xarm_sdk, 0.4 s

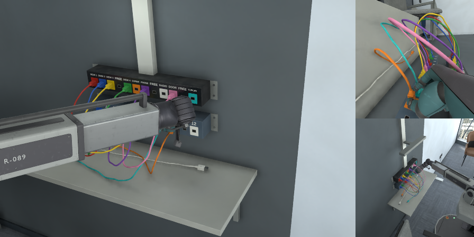R 785 -165 150, 73 4 -68, -10 99 -4, 0, tips 15 37 122, 17 61 122, 7 33 70, -8 29 63, -17 31 56. Base. Camera -254 -810 820, 76 45 -46, 49 -87 -5
arm.set_servo_cartesian([784.6, -164.6, 150.4, -176.3, 47.0, -171.6])
arm.set_gripper_position(0)
arm.move_thumb(15.5, 36.7, 121.9)
arm.move_index(16.9, 61.2, 122.1)
arm.move_middle(6.8, 32.8, 70.1)
arm.move_ring(-8.1, 28.7, 63.4)
arm.move_little(-17.0, 31.3, 55.8)
base.move(0.0, 0.0, 0.0)

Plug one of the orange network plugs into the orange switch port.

arm.set_servo_cartesian([791.2, -164.6, 151.0, -176.3, 47.1, -171.6])
arm.set_gripper_position(1)
arm.move_thumb(17.8, 56.7, 112.9)
arm.move_index(19.4, 41.1, 115.6)
arm.move_middle(6.8, 32.8, 70.0)
arm.move_ring(-8.1, 29.2, 62.9)
arm.move_little(-16.0, 31.3, 56.1)
